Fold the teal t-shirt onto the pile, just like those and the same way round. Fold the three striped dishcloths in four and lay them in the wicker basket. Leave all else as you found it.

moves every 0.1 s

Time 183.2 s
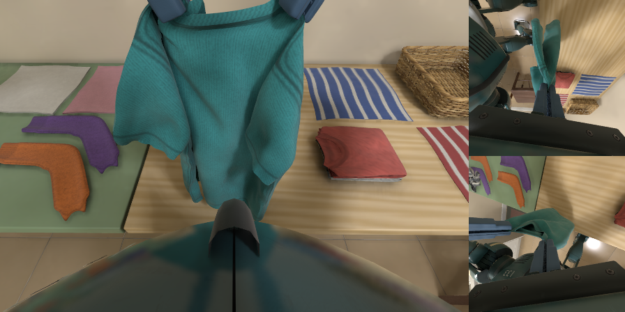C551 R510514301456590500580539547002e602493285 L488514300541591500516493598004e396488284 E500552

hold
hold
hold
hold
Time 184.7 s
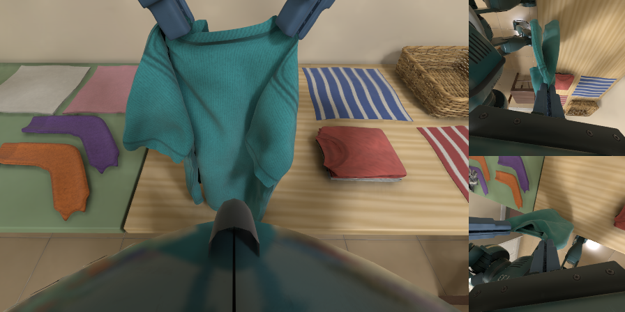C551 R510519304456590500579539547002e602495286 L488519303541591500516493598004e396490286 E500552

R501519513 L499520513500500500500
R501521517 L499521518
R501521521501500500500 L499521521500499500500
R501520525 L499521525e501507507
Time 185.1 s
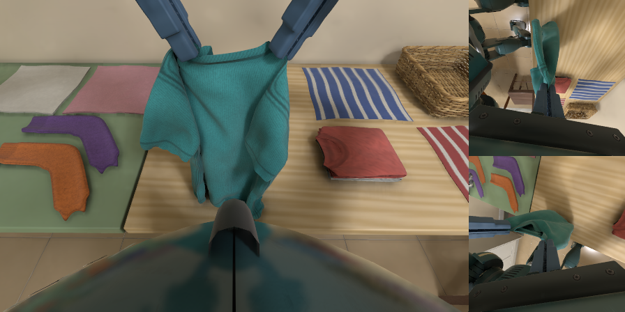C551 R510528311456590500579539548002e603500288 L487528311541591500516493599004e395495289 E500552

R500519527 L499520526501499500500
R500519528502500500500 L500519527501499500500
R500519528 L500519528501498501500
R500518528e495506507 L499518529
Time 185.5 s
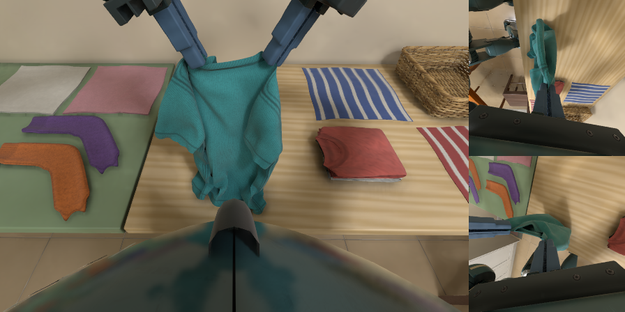C551 R510536323456590501579538548002e602505292 L488536322541591502514492599004e397498293 E500552

R500518528501501499500 L499518528501499500500
R500519527502501499500 L499520527501499500500
R500520526502502500500 L500520526502498500500
R501520526 L500521526
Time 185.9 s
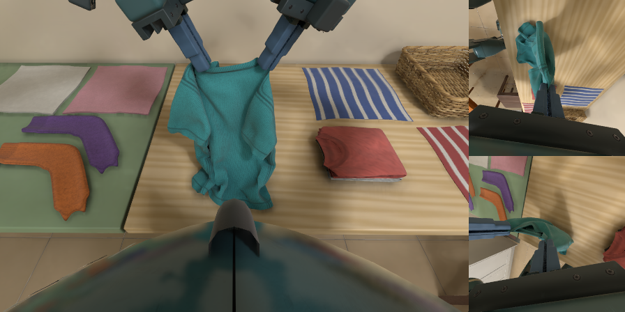C551 R510544334456590504580537548002e599508296 L488544333541591504513490599004e399503297 E500552

R500521525501502501500 L499522525501498500500
R500521525501502501500 L499522525502498500500
R501521525501503500500 L499521525e506508508
R500521525501503500500 L499521525502499499500e506509508
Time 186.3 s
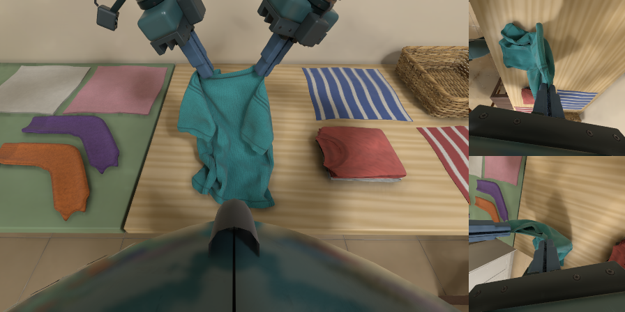C551 R510553345455589506581537546002e597513299 L488553344542591506511489599004e401508301 E500552

R500522525502503501500 L499522525502498499500e506510508
R500522524 L499524524e507511508
R501522523501502500500 L500523524501498500500
R500523523501503501500 L499523524502499500500
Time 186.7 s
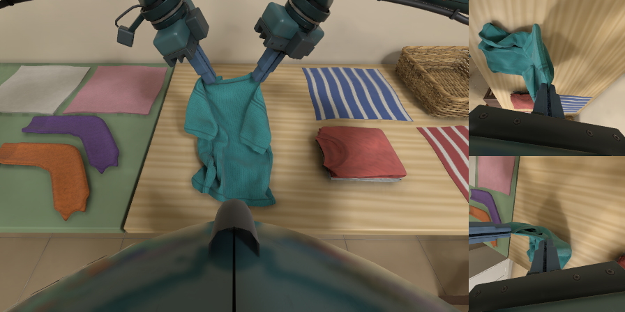C551 R510563355455589508582538544002e594518303 L488563354542590508509487599004e404512304 E500552

R500523524502503501500 L499523523503499500500
R501523524502503501500 L499524523
R501523523501503501500e491508506 L500524523503500500500
R501524523501503501500e491510506 L500525523503500499500
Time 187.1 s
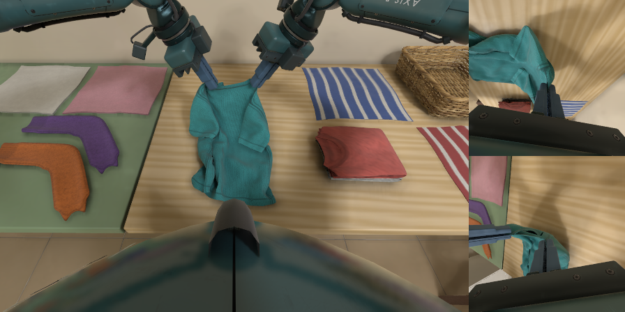C551 R510573364454588511583538541002e591523306 L488573363543589512509483598004e407518307 E500552

R500524522501503500500 L499525522503500499500
R500524521502503500500 L499525521
R500524521502503501500 L499525521502499500500
R501525521 L499526521503499500500
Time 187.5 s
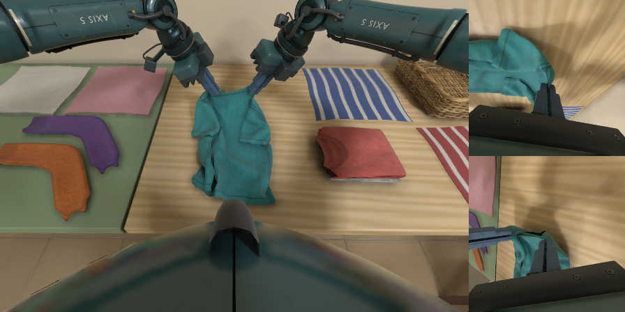C551 R510584373453587514584539539002e586529308 L488584372544589514508480598004e412525311 E500552

R501525520502501500500 L499526520503500500500
R501524518502501500500 L499525517503500500500
R501521515502501500500 L499522515
R500517513502501500500 L499518513
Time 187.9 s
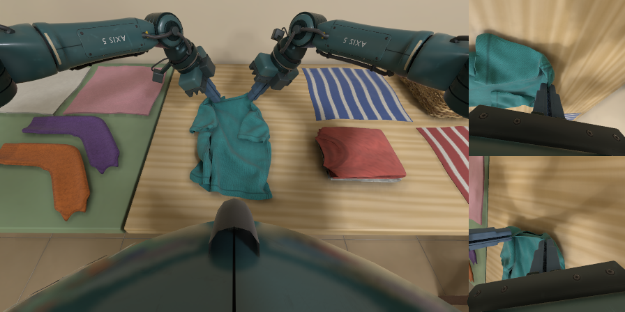C551 R510594380453587516584538539002e581536311 L488594379544588517508477597004e416532313 E500552

R500514511502500500500 L499515510
R501511508 L499512508502500500500
R501508506501501500500 L499509506
R501504504501501500500
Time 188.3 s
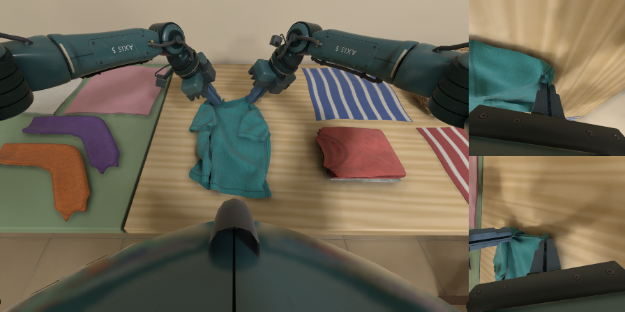C551 R510598383453586518584538540002e578539311 L488598382545588518508476597004e419536313 E500552

L499502502
R500500500
hold
R501500500500500500508 L500501500500499501510
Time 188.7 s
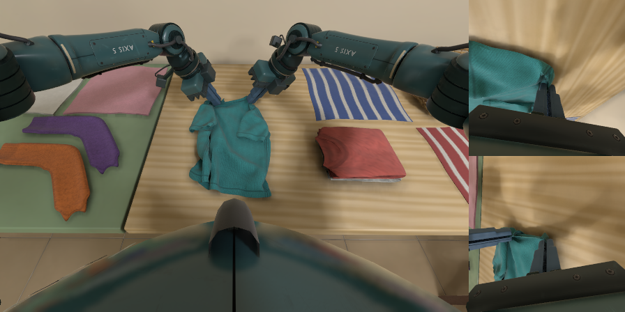C551 R510599383453586518584538540002e578540312 L488599382545588518508476597005e419536313 E500552

R501501500 L500502500500500501506
R500502500500500500514 L501501500500500500508
L501501500
R499501500500500500508 L500501500500500500517
